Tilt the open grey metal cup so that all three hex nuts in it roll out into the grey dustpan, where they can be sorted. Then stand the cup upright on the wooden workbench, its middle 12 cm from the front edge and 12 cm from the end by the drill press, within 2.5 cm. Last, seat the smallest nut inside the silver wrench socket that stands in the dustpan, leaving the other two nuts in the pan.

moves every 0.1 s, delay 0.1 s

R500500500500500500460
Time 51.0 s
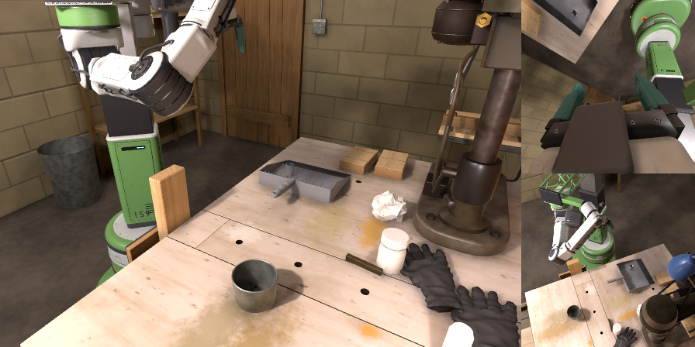C527 R477538502508590542408523469094e455539417

R507501498499500500460e498497498
R517502494497499499460e494488496
R529504488495498498500e488477493
R540507482493498498460e485468493
R544512474491498497460e488475495
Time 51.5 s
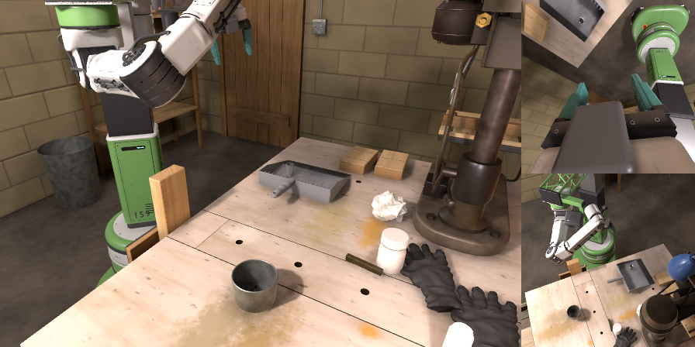C527 R486539498509592537409522466077e453534415

R542516468489497496465e492484497
R532522462488496496500e486486493
R520527457488497496500e480493488
R510530453488497496500
R506532453488496496500
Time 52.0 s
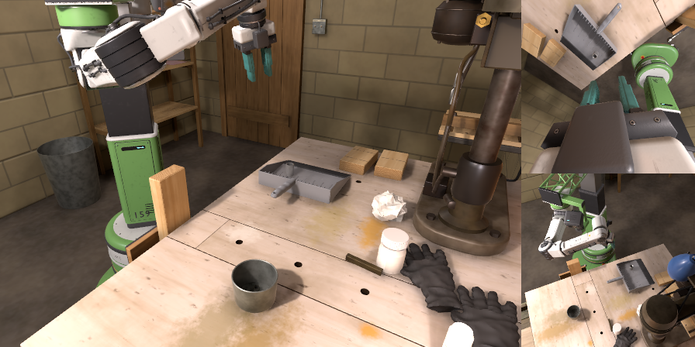C527 R502549482513597521412520458038e446525412

R504532453487496496500
R504531453487497496500
R503531453488497496500
R503532453488496496500
R503531454488496496500
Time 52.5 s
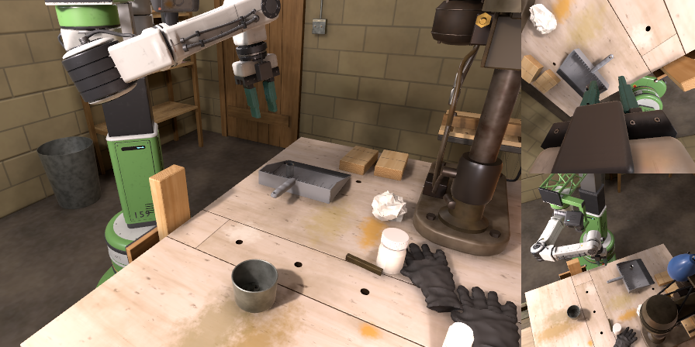C527 R505566457519598500416516448038e434530404

R503531455488497496500
R502531454488497496500
R502531454488496497500e479514492
R502531454488496497500e480516493
R502532454488497496500
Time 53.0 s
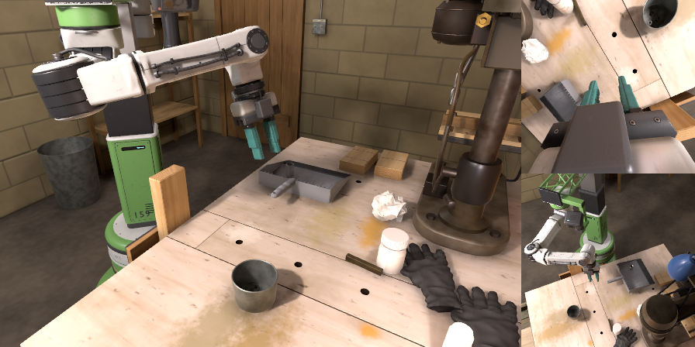C527 R507584430527594479422509439038e422536399

R501531454488497496500
R501531455488497496500
R501531455488497496500
R500531455489496496500
R500530456489496496500
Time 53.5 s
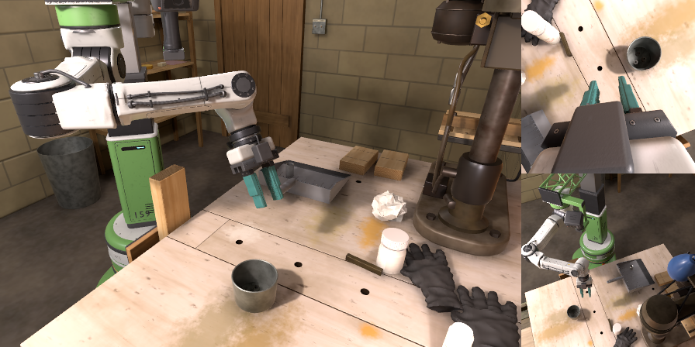C527 R508600408534586463425501434038e412543396

R500528459489497497500e487517499
R500523467491498497500
R500516476494499498500
R500509486496499499500
hold
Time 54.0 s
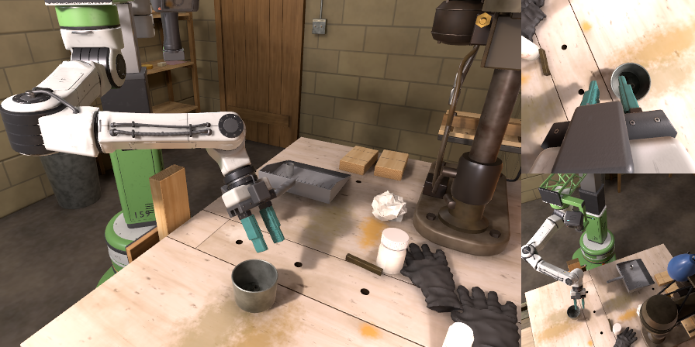C527 R508614388541577451429493430038e406551395

R500500499500500499500
R500499501
hold
hold
R500501499
R501509496
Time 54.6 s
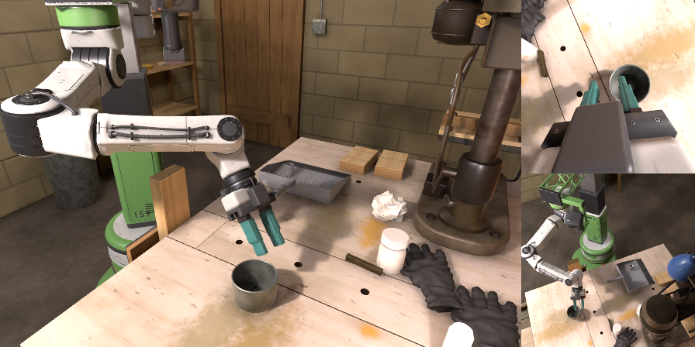C527 R508614387542576451429493430038e405551395

R502518494
R502522494
R501523496
R500521498
R500517500
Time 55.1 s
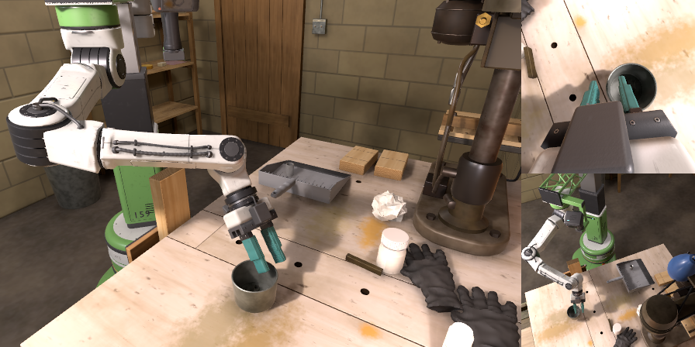C527 R509624384542576451429493430038e406556396

R500510501
hold
hold
R500499500500500500462
hold
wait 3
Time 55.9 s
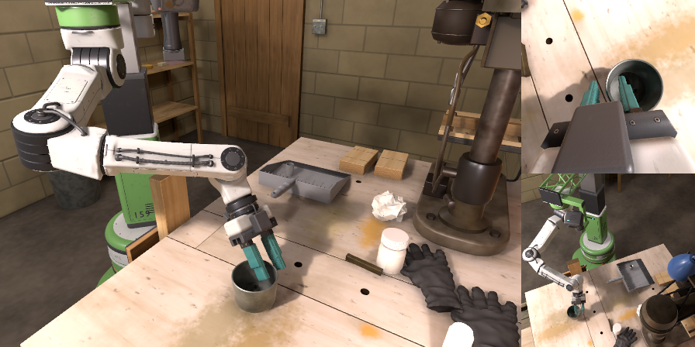C527 R509628384542576451429493430038e407559397

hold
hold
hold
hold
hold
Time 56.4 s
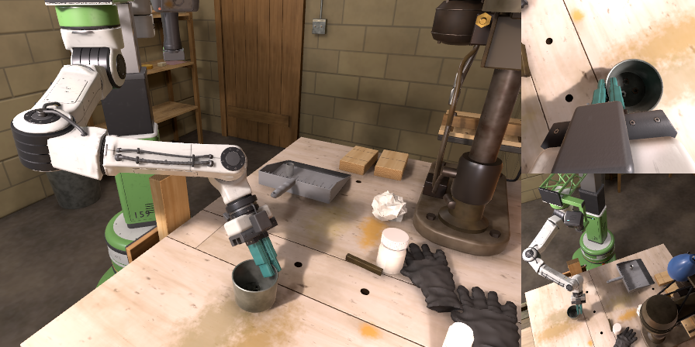C527 R509628384542576451429494430009e407559397

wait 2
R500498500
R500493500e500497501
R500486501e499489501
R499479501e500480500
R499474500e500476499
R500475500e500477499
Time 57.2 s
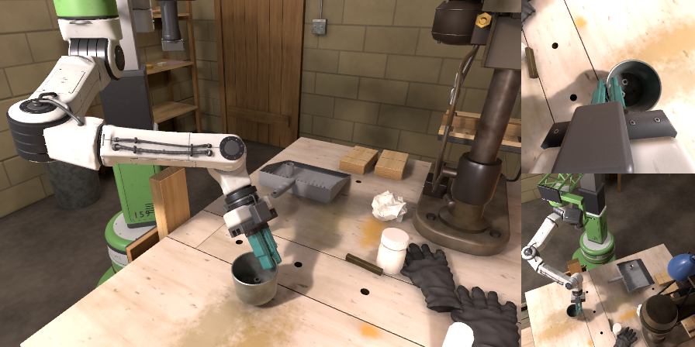C527 R509621385542576451429493430012e406554397

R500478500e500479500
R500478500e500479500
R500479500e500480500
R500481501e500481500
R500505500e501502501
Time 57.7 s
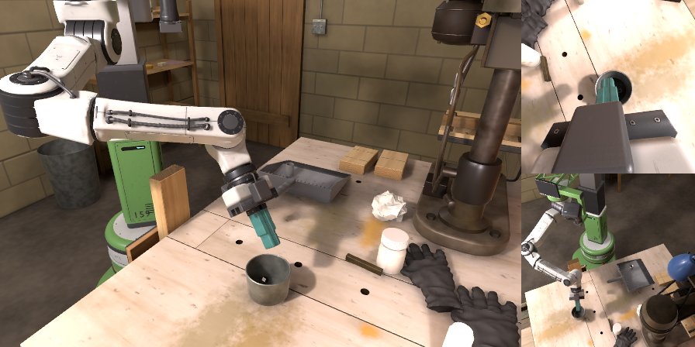C527 R509610384542576451429493430000e406542396

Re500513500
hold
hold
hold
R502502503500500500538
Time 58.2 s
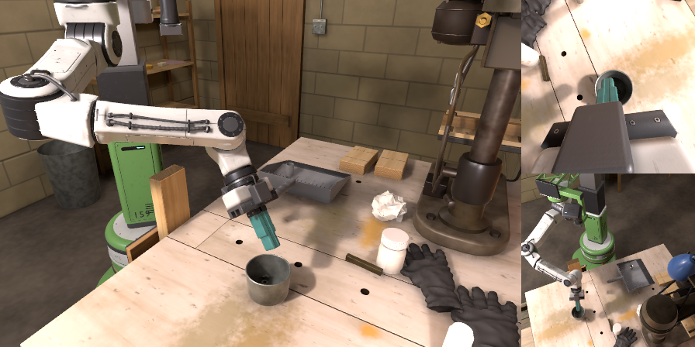C527 R509611384542576451429493430000e406544396

R505502506
R506502507
R506502506
R506502506
R506503506
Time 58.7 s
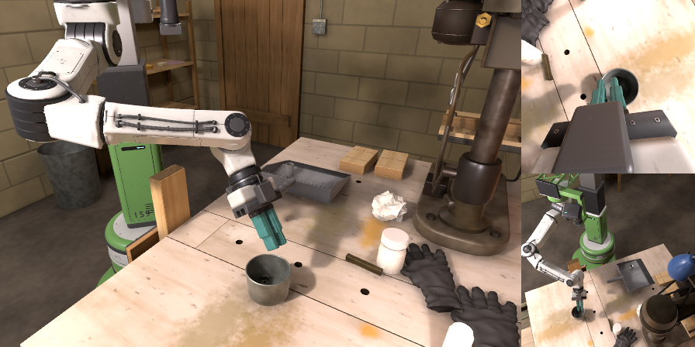C527 R511612387542576451429493430017e409545397

R506504506
R505506504
R506512502
R506518500
R505522500
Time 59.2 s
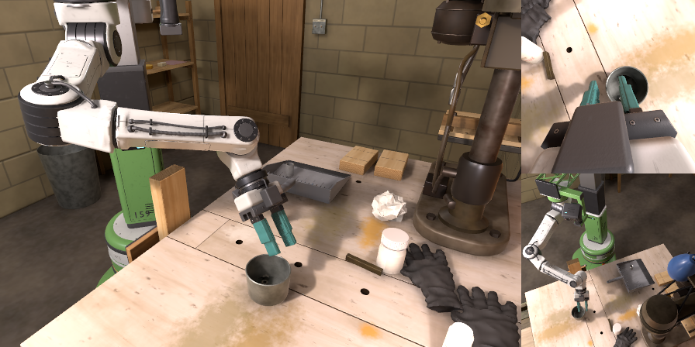C527 R514617389541576450429493430038e413547398

R502523499
R501521499
R500517501
R500509500
R500503500
